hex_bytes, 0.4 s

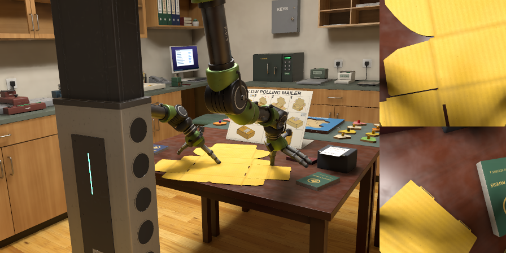R 379 475 1355, 49 87 -2, 45 -28 -85, 126, tips 0 -103 127, 12 103 128, -12 103 128. L 22 491 1555, 14 91 40, 83 11 -55, 126, tips 0 102 127, 12 -103 128, -12 -103 128. Base. Camera 501, -1 21 98, 100 4 0

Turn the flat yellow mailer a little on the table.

67792B78F7D07D387F0008007F47F78008008008008008008008008008008008000008007F480D800800800800800800800800800
